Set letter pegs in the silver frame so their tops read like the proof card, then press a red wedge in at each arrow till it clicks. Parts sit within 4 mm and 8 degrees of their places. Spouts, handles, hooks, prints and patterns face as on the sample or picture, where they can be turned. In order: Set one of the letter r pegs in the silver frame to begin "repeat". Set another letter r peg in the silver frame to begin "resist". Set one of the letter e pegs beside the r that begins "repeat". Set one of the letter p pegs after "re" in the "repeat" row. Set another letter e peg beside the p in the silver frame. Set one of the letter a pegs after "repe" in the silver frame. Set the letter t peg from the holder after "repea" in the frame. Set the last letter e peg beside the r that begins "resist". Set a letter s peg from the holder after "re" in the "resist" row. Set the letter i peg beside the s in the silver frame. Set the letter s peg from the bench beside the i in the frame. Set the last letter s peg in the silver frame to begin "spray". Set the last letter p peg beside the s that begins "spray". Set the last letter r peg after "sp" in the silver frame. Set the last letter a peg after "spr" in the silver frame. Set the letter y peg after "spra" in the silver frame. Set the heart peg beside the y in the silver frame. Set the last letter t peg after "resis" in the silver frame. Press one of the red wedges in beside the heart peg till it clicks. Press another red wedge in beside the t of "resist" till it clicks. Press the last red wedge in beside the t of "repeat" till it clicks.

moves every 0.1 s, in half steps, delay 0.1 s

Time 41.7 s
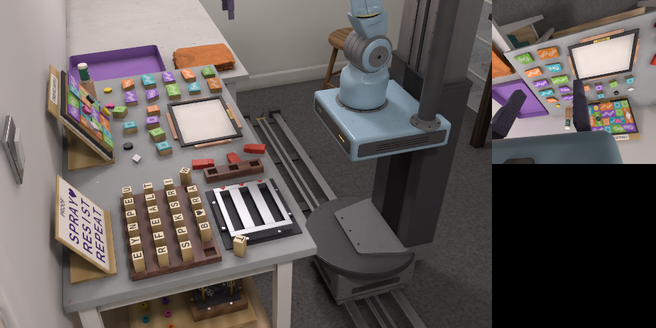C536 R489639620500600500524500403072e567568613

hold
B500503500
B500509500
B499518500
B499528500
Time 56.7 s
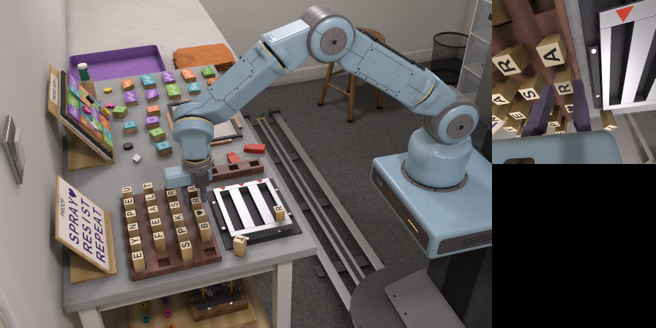C536 R470697481501600501597499526029e538607500

hold
R500500500
R500500500500500500472
R500500500
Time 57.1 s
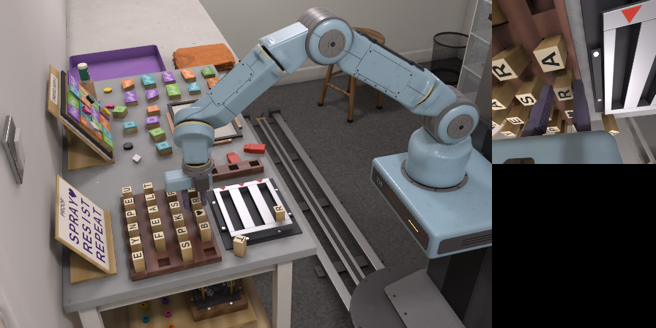C536 R470699481500600500597500526029e538607500

hold
hold
hold
hold
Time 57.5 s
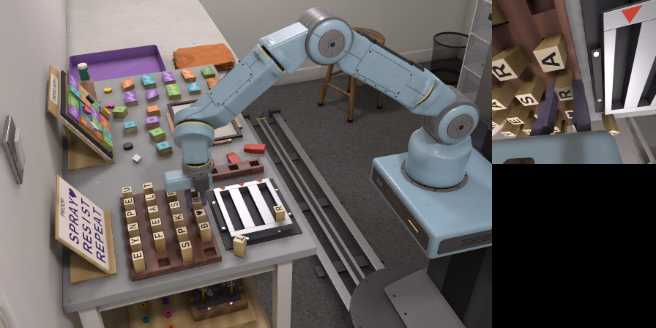C536 R470699481500600500597500526020e538607500

hold
hold
R500488500
R500474500
R500450500
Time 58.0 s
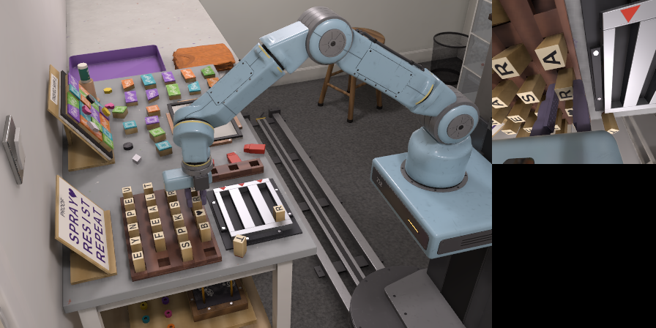C536 R470698481500600500597500526020e538607500

R504434499
R518440494
R534456488
R559476480
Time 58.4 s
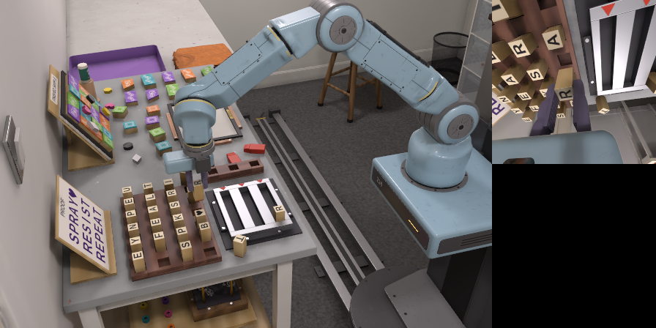C536 R473685480499600500597500526020e543601501

R581492473
R595502468
R594506470
R590510471e552464482
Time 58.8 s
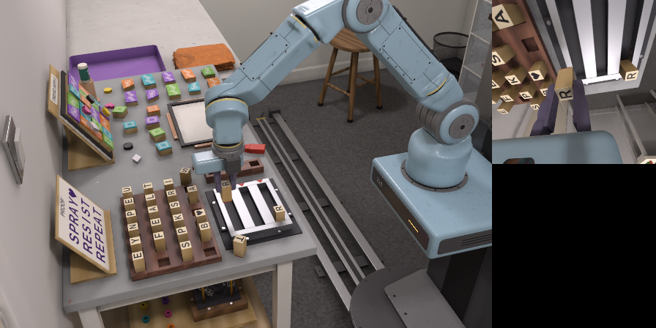C536 R491684475499600500597500526020e554591500

R579510475
R554514481
R529514491
R509510496
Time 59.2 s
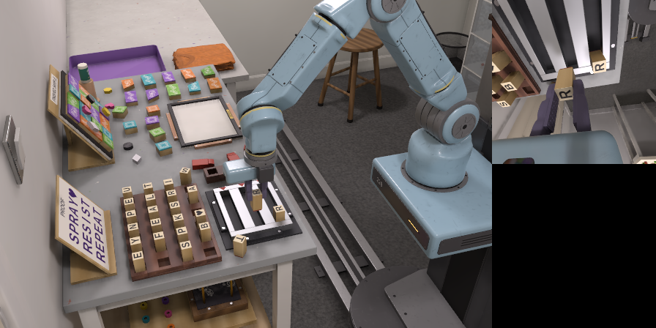C536 R505686470499600501597500526020e563585497

hold
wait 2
R500500500
R500506500
R500514500
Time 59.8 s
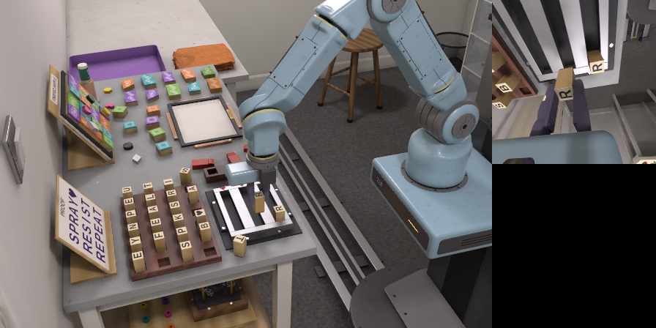C536 R506687470500600500597500526020e563585496

R500526500
R500538500
R500542502
R500540502
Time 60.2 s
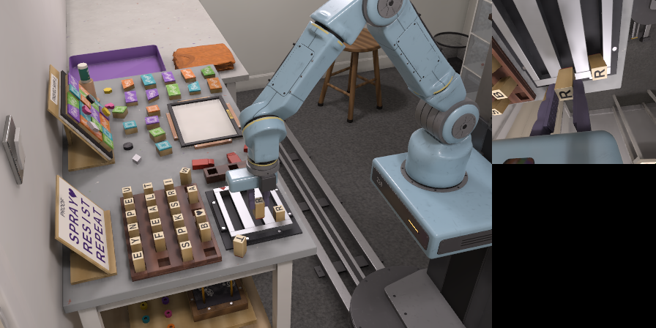C536 R506693470500600500597500526020e560587495

R500530498
R504518493
R504508493500500500510
R501502496500500498508
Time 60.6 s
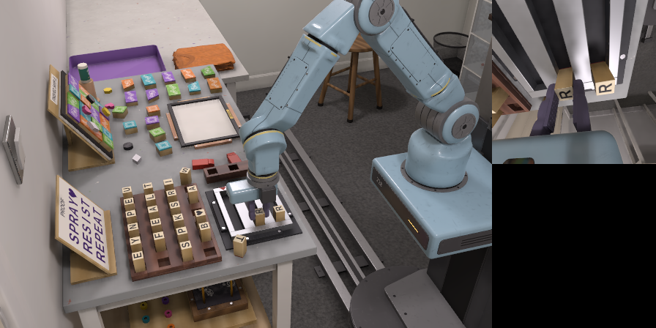C536 R506699469500600500597500526020e557590494

hold
R500500500500500500500
hold
hold
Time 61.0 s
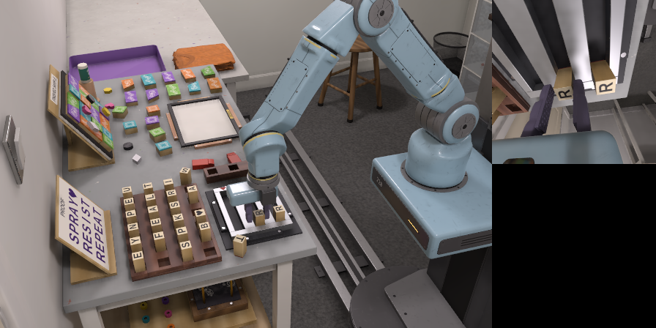C536 R506700469500600501597499526029e557590493

hold
R502488500
R502474500
R496458501
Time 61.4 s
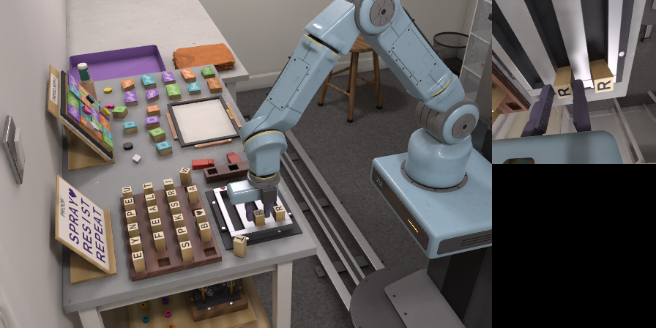C536 R506698469500600501597500526029e557589494

R484450500498500500500
R457462497496500499500
R431482495496500499500
R411498492494500499500
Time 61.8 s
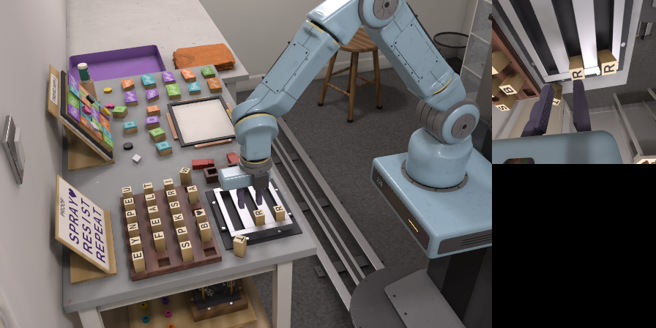C536 R500689468500600499597500526029e559587496

R399502491492502498500
R393504491492502498500
R395504492492500498500
R399502491492500498500
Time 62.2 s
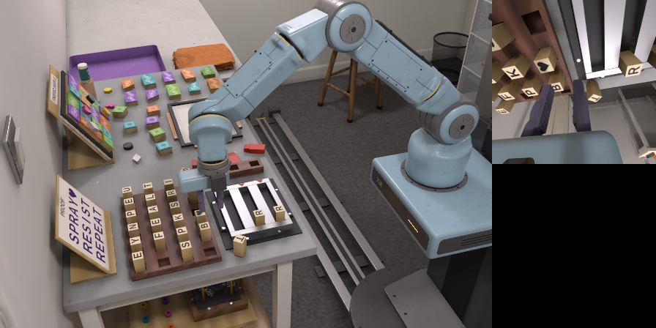C536 R478690466502600494597500525029e546599497

R403504492494500500500
R415504493494500500500
R427504494
R437506494496502499500
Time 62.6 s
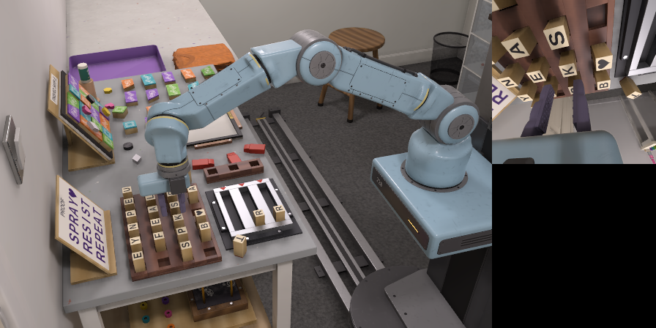C536 R458690465503599489597500525029e533617496

R454510494
R471514499498500501500
R488508497498500501500
R496504499
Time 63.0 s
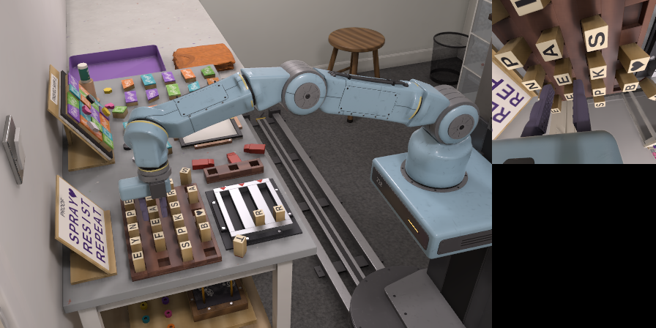C536 R450693464503599487597500525029e526633494

R498502500
hold
hold
R500504500
R500512500500498500500
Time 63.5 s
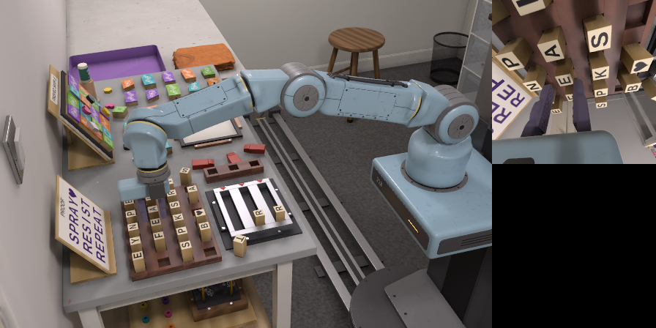C536 R449693464503599487597500524029e525634494

R500522500
R498528500500498500500
R496524499
R496516499
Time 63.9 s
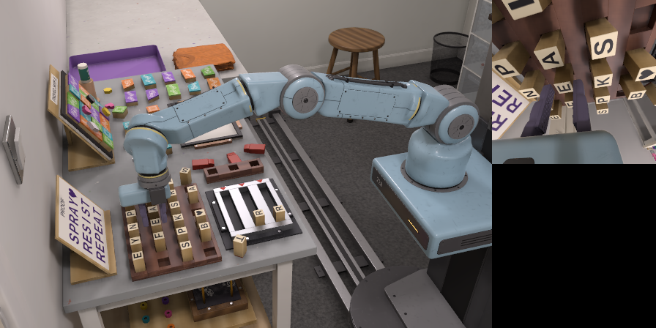C536 R449697464504599487597500526029e525636494

R498508500
hold
R500500500500500500472
hold
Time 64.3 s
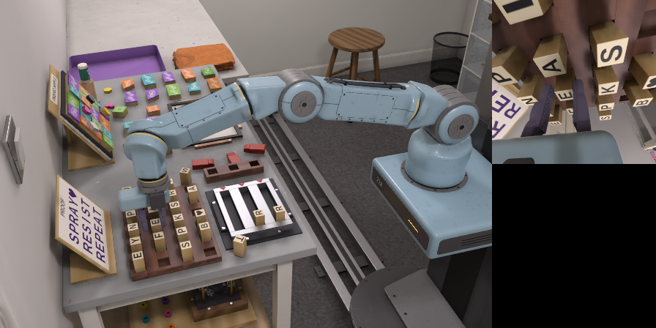C536 R449699464504599487597500526029e524638494

hold
hold
hold
hold
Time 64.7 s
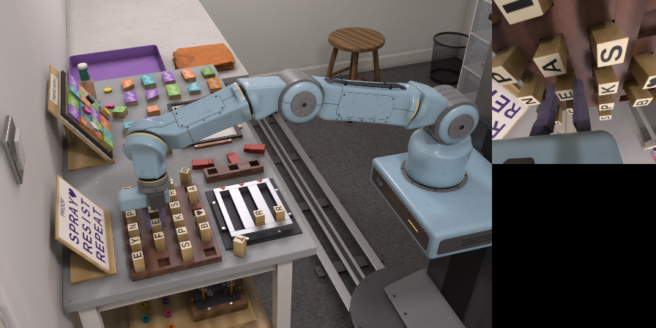C536 R449699464504599487597500526021e524638494

hold
hold
R500490500
R500474500
R500452500
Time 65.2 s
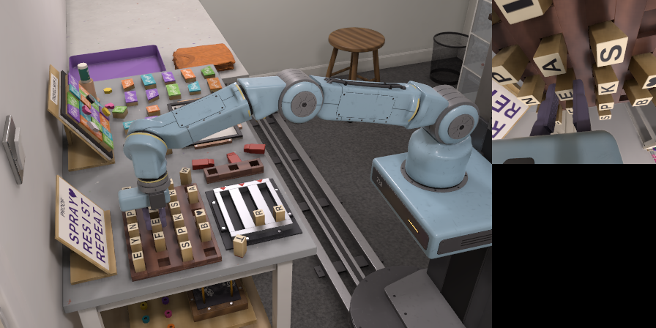C536 R449699464504599487597500526020e524638494

R502436500
R516440504
R532452506
R545470509
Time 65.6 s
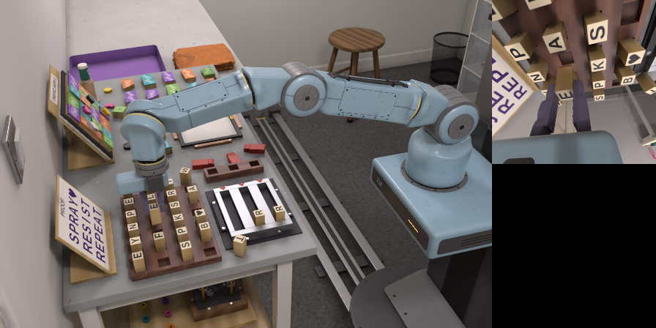C536 R450687464503599487597500526020e526632494

R555490512
R563498514
R575500515e550416515
R582502517e554420514
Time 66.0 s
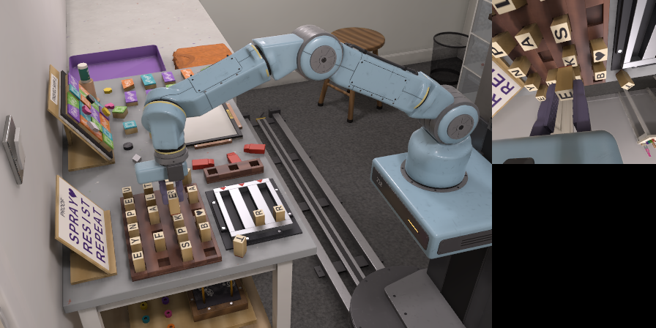C536 R461683467503599487597500526020e535613499

R592502519e558424517
R595502522
R599502523
R600504521
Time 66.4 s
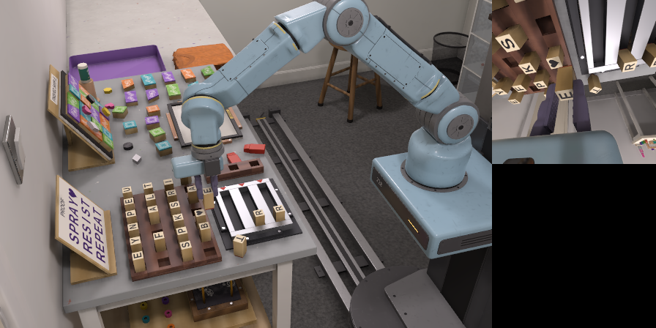C536 R481684471503599487597500526020e547596502

R602504522
R600504521
R588506520
R580508518
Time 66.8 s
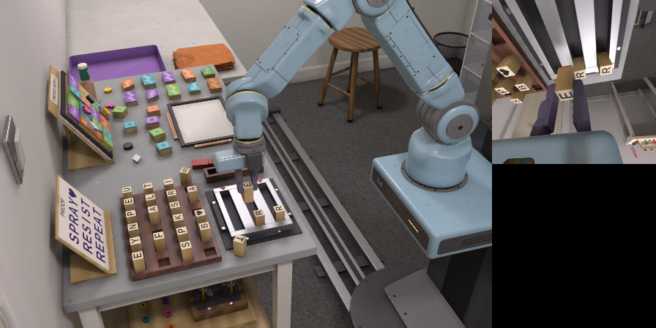C536 R502684475503599487597500526020e560584506

R557510512
R532514506
R514512502
hold
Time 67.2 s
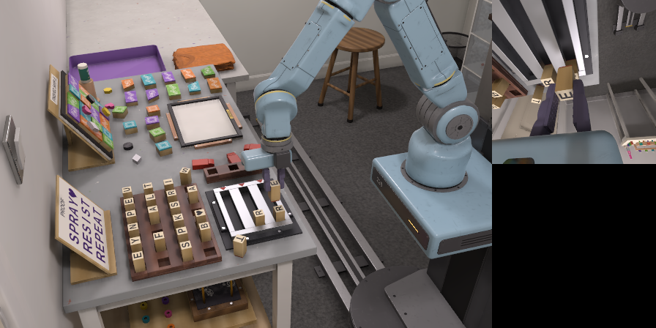C536 R515687478503599487597500526020e567579508

hold
hold
hold
R500510502
R500520502
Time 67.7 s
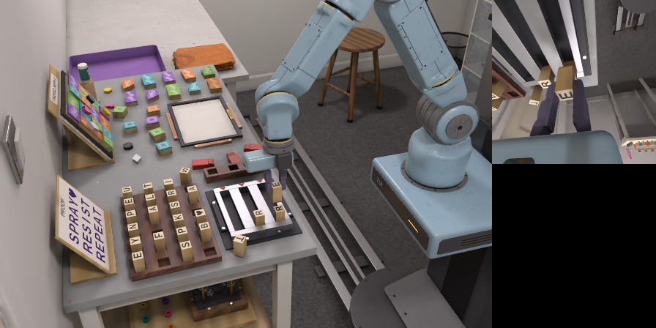C536 R516687478504599487597500526020e567580508

R500534500
R500540500500498500500
R500542500
R500536500
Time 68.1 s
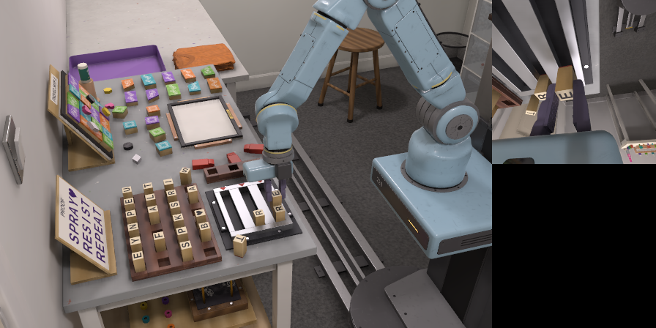C536 R516695478504599487596500527020e563582508

R501524496
R502512492500500500510
R501504494500500500508
R500502498
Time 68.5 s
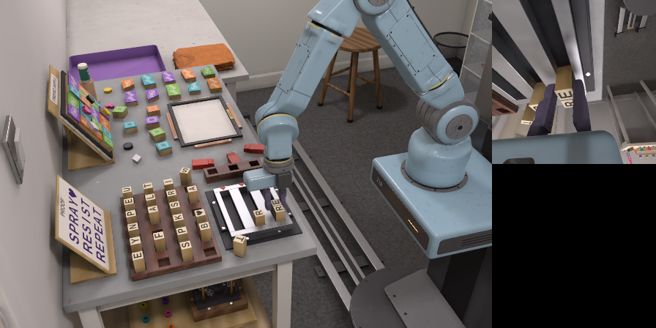C536 R516700477504599487596500527028e559585506

hold
hold
hold
R502488500
R502474500
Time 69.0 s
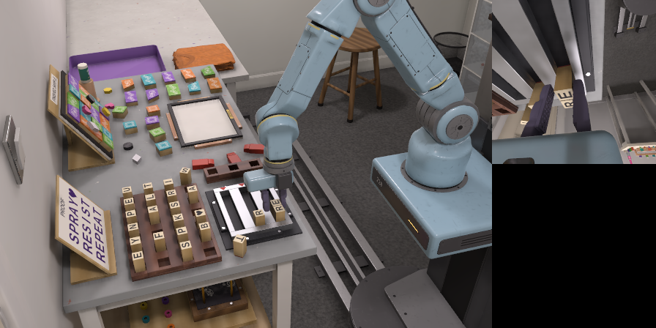C536 R516700477504599487596500527029e559585506

R496458501
R484450500500500500503
R459464498501500502500e506498493
R431482495502500507500
